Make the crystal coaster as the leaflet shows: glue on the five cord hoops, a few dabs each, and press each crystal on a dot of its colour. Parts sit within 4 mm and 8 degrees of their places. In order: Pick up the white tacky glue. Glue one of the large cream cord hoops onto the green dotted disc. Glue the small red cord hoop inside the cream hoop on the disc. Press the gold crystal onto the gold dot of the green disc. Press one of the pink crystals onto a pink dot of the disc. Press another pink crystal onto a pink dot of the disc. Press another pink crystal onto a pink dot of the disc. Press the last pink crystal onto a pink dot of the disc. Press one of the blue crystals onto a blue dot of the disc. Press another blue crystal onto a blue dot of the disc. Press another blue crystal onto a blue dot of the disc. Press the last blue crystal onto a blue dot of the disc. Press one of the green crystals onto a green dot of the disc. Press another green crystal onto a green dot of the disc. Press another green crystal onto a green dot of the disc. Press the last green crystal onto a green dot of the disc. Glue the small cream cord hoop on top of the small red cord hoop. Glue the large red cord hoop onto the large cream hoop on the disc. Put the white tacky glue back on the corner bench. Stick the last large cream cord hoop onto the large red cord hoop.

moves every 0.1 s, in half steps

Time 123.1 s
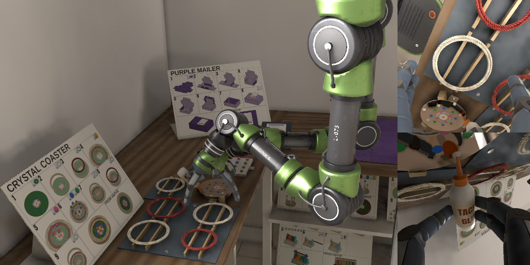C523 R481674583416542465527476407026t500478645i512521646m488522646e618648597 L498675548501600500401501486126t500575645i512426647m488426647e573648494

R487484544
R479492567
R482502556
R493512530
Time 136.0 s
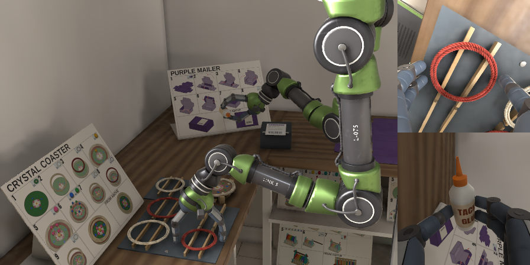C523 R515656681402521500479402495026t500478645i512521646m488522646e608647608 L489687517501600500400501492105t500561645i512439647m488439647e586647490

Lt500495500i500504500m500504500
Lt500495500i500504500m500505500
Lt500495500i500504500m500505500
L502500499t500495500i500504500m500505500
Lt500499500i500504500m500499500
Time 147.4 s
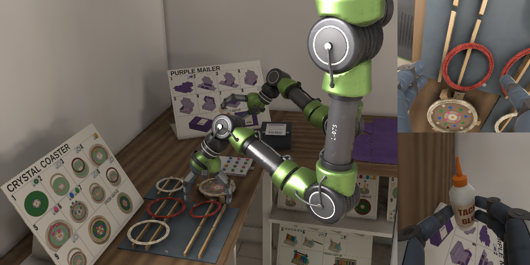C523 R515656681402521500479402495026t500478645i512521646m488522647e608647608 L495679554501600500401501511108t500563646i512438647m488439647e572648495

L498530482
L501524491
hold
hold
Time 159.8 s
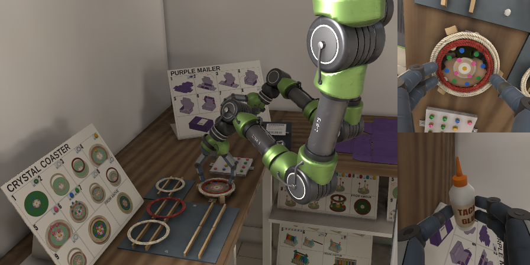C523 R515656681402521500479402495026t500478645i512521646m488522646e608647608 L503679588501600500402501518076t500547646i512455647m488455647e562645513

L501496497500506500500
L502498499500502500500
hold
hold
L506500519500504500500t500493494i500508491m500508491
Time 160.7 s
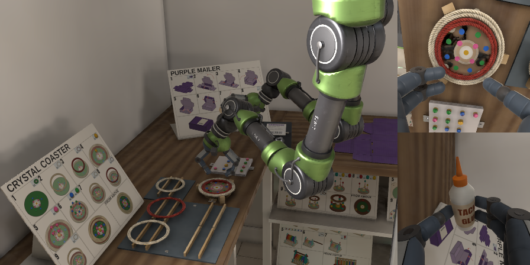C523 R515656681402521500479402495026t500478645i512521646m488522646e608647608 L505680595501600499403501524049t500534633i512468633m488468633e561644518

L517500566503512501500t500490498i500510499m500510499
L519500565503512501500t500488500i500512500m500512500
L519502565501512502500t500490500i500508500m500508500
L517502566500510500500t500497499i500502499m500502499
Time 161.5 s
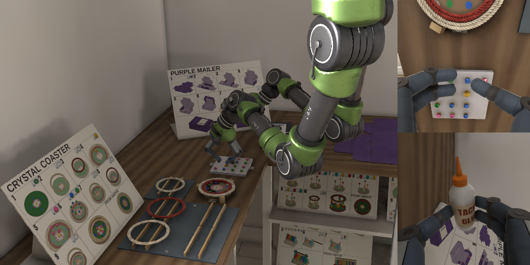C523 R515656681402521500479402495026t500478645i512521646m488522646e608647608 L510681619501600499407501536017t500517629i512483630m488483630e558638533

L514500550502510499500t500498500i500501500m500501500
L513500546503508501500t500499501i500502501m500502501
L511500541501506502500t500499500i500501500m500501500
L510500537501506502500t500499501i500502501m500502501
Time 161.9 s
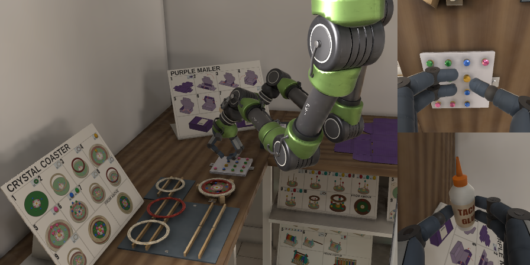C523 R515656681402521500479402495026t500478645i512521646m488522646e608647608 L512681627500600500409500541014t500516629i512485630m488485630e557635539

L510502532500506500500t500499500i500501500m500501500
L508506525t500501500i500500501m500500501
L505508517502504499500t500500501i500501500m500501500
L503506510t500500501
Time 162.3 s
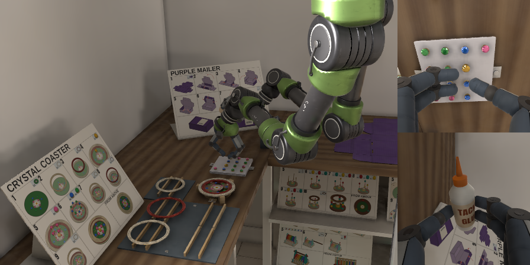C523 R515656681402521500479402495026t500478645i512521646m488522646e608647608 L513682632500600500410500544013t500516629i512485631m488485631e557633543

Lt500499500
L502500499500500500500
hold
hold
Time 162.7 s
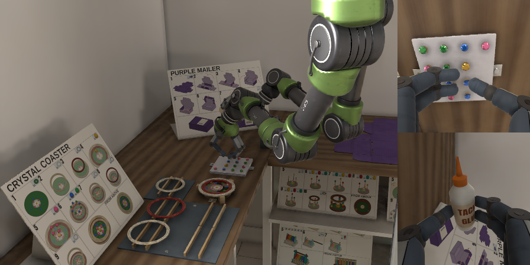C523 R515656681402521500479402495026t500478645i512521646m488522646e608647608 L514683633500600500410500544012t500515629i512486631m488486631e557633543

hold
L499512498
L499524498
L499532498
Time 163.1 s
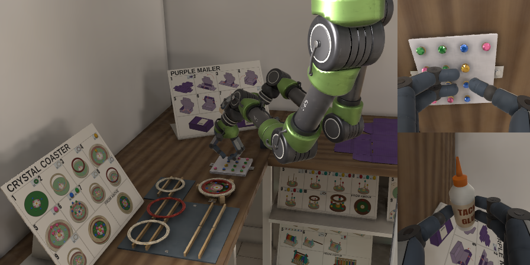C523 R515656681402521500479402495026t500478645i512521646m488522646e608647608 L513685633500600500410500544012t500515629i512486631m488486631e557633543

L499530498
L501526497
L501520496
L501514496
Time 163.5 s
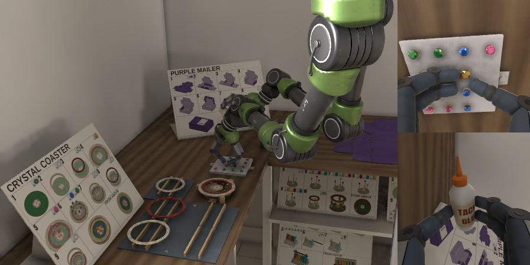C523 R515656681402521500479402495026t500478645i512521646m488522646e608647608 L513690633500600500410501544012t500515629i512486631m488486631e557633543

hold
hold
hold
Lt500496500i500504500m500505500
L501498497501498502500t500495500i500505500
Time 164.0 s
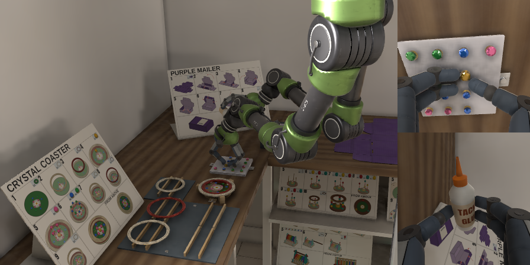C523 R515656681402521500479402495026t500478645i512521646m488522646e608647608 L513690633500600500410500544010t500514629i512487631m488487631e557633543

Lt500495500i500505500m500505500
Lt500495500i500505500m500505500
L501498497500500500500t500501500i500500499m500505500
Lt500498499i500503498m500501499
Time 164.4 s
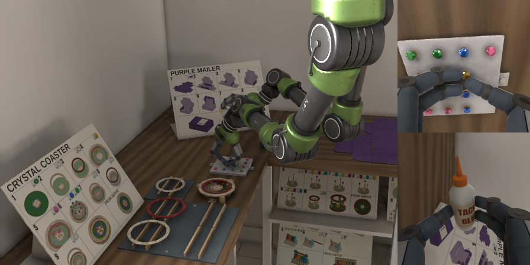C523 R515656681402521500479402495026t500478645i512521646m488522646e608647608 L513690633499600500410500543002t500510630i512490632m488493631e557633543

L501498497t500497497i500504497m500500498
L499492498i500503498
L501484497t500496498i500504498m500501499
L501476497
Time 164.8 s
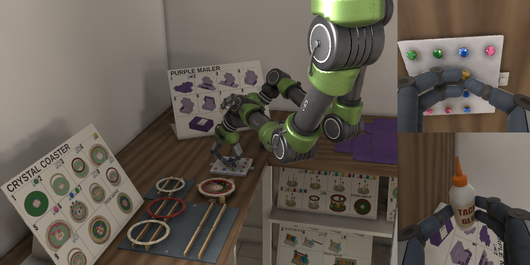C523 R515656681402521500479402495026t500478645i512521646m488522646e608647608 L513689633500600500410500543002t500510629i512489631m488493629e557633543

L502480499i500505498
hold
hold
hold
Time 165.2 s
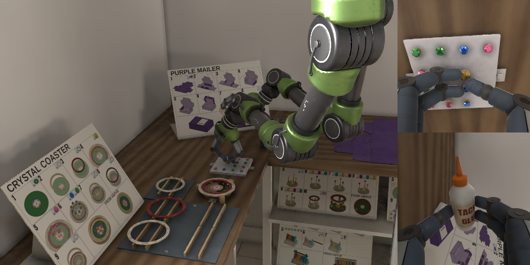C523 R515656681402521500479402495026t500478645i512521646m488522646e608647608 L513687633500600500410500543001t500510629i512489632m488494629e557633543

hold
L494476468
L486458437
L479458402
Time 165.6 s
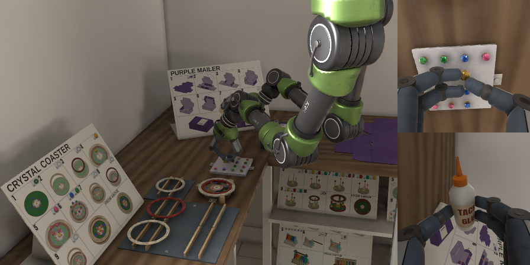C523 R515656681402521500479402495026t500478645i512521646m488522646e608647608 L512684629500600500410500543001t500510629i512489632m488494629e557635540

L475474380
L474490372
L473496374
L478498390
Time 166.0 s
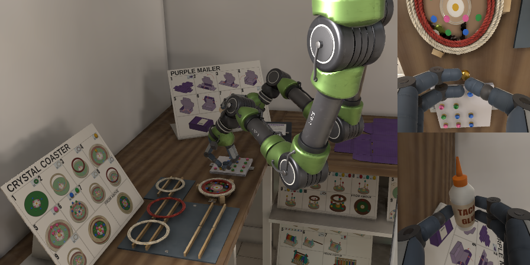C523 R515656681402521500479402495026t500478645i512521646m488522646e608647608 L508681609500600500410500543001t500510629i512489632m488494629e559642524

L481500405
L484500423
L487500433t500498500i500505497m500499501
L489504445
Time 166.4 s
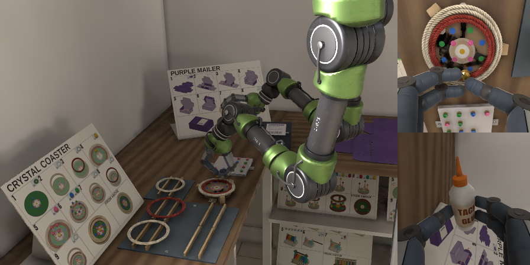C523 R515656681402521500479402495026t500478645i512521646m488522646e608647608 L505681594500600500410500544002t500510630i512489632m488494629e562645514

L491508452
L494518466
L496524480
L499526490
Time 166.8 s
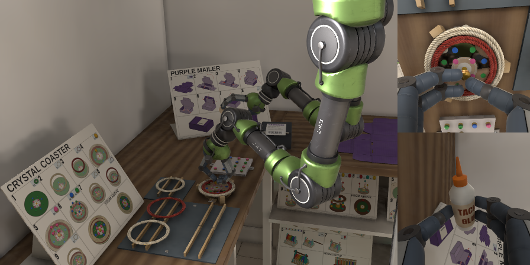C523 R515656681402521500479402495026t500478645i512521646m488522646e608647608 L504684589500600500410500543002t500511631i512490631m488494630e564646509

L501524496
hold
hold
hold
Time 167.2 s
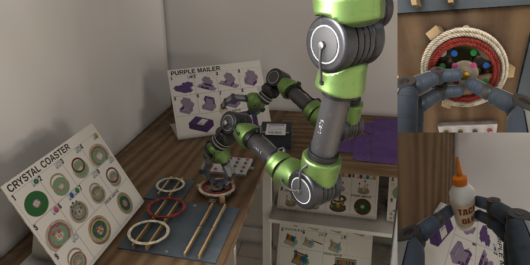C523 R515656681402521500479402495026t500478645i512521646m488522646e608647608 L504687589500600500410500543002t500511631i512490631m488494630e564646509

hold
Lt500498498i500503499
Lt500499500i500501500
Lt500501500i500499500m500499500
L499498498499502498500t500503500i500498500m500497500
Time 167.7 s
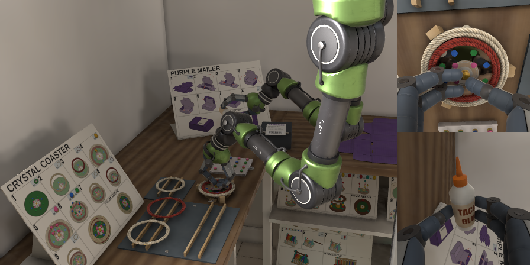C523 R515656681402521500479402495026t500478645i512521646m488522646e608647608 L504687589500600500410500543002t500511630i512490631m488494630e564646509

L499490498494500489500t500504500i500496500m500496500
L499482498490500480500t500505500m500494501
L507484489492500482500t500503499i500498499
L515492481t500501499m500496500
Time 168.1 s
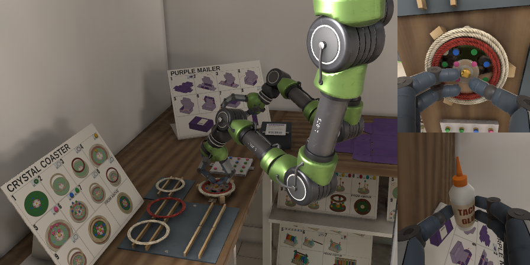C523 R515656681402521500479402495026t500478645i512521646m488522646e608647608 L504685589508600496410509544011t500515630i512486631m488488630e561645512

L516500478m500498500
L510504484
L504508492
L501512497
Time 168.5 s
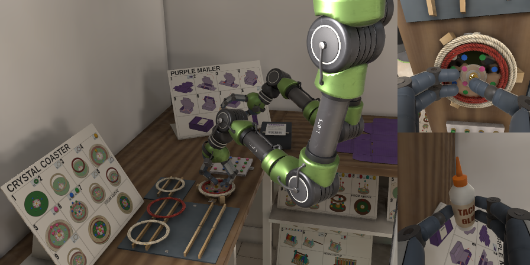C523 R515656681402521500479402495026t500478645i512521646m488522646e608647608 L506686586509599496411510544012t500515630i512486630m488487630e563646510

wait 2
L503506497
hold
Lt500502502
hold
L503496497
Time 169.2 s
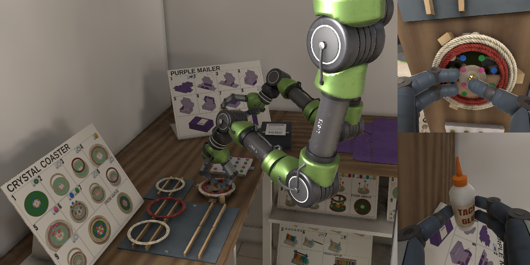C523 R515656681402521500479402495026t500478645i512521646m488522646e608647608 L505686586509599496411510544011t500514628i512486630m488487630e563646510

L503480497
L502472520t500502502
L497474564501500502500
L495484602501500504500t500500499
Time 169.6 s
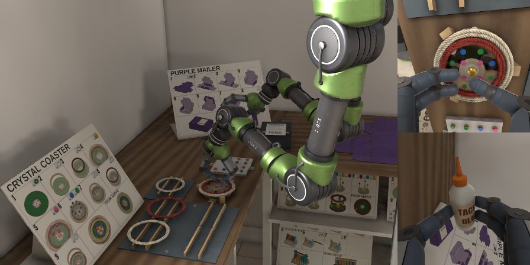C523 R515656681402521500479402495026t500478645i512521646m488522646e608647608 L505683589509599496411510544013t500516630i512486630m488487630e561645513

L493490624502500506500t500499499
L494492626504500505500
L496492619504500507500
L497494604
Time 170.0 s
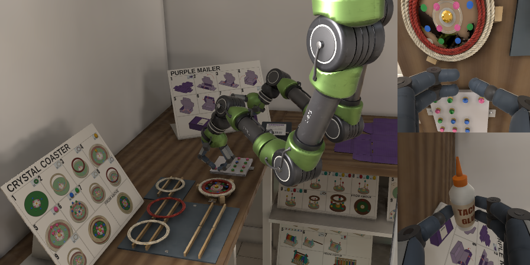C523 R515656681402521500479402495026t500478645i512521646m488522646e608647608 L504682610506600496410507544012t500515629i512486630m488487630e555640529

L498494587504500505500
L497496570
L497502558503500503500
L499512542
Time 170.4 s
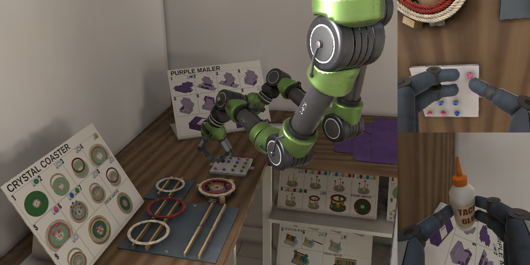C523 R515656681402521500479402495026t500478645i512521646m488522646e608647608 L503682624504600497410505544012t500515629i512486630m488487630e553634539

L500524527
L500532513
L501534502
L501530497
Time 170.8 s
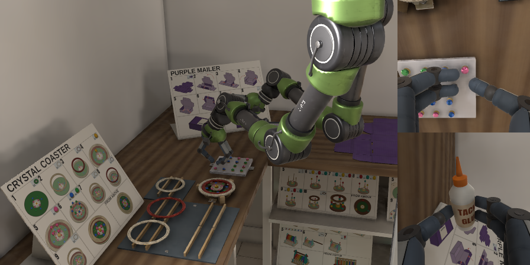C523 R515656681402521500479402495026t500478645i512521646m488522646e609647608 L503686628504600498410504544012t500515629i512486630m488487630e552632542

L501524497
L501518497
hold
hold
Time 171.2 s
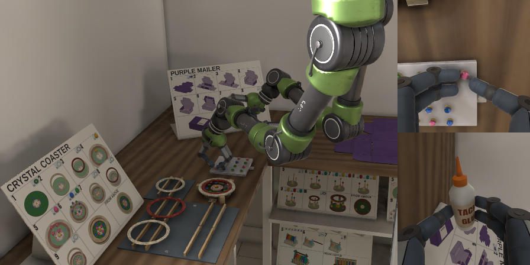C523 R515656681402521500479402495026t500478645i512521646m488522646e609647608 L503690628504600498410504544012t500515629i512486630m488487630e552632542

hold
hold
Lt500495500i500505500m500505500
L501498496501500502500
Lt500495500
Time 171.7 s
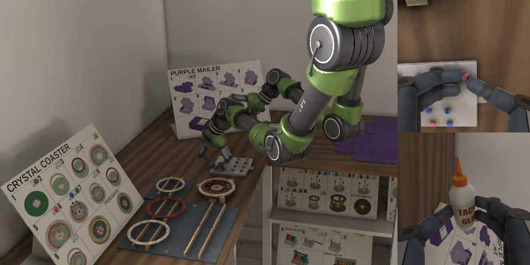C523 R515656681402521500479402495026t500478645i512521646m488522646e608647608 L503690628503600498410504544004t500511629i512489631m488490630e552632542

Lt500495500i500505500m500505500
Lt500495500i500499500m500505500
Lt500499500i500501500m500499500
L501496497t500499498i500503498m500500499
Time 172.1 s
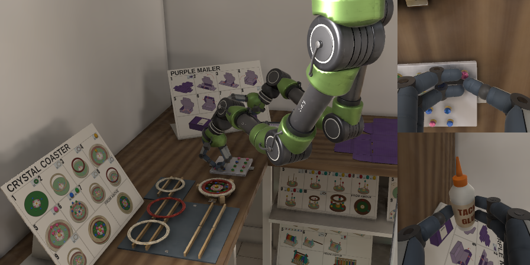C523 R515656681402521500479402495026t500478645i512521646m488522646e608647608 L503690628503600498410503544000t500508630i512489632m488494630e552633541

L501492497t500499498i500505497
L501484497t500497498i500505497m500502499
L501478497i500505498
L501480497
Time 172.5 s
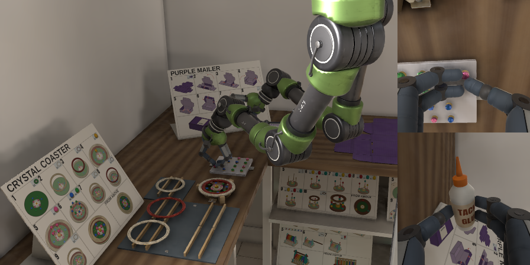C523 R515656681402521500479402495026t500478645i512521646m488522646e608647608 L503688627503600498410503544000t500509629i512490631m488494629e552633541

hold
hold
hold
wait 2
L499476471
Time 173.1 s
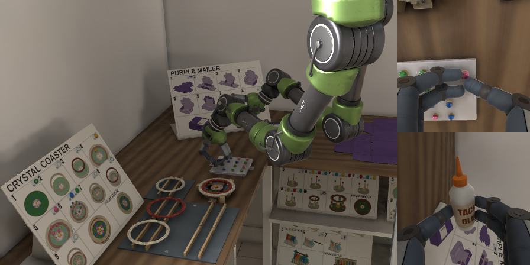C523 R515656681402521500479402495026t500478645i512521646m488522646e608647608 L503687628503600498410503544000t500509629i512490632m488494629e552633541

L496458442
L494460408
L492476387
L492492381
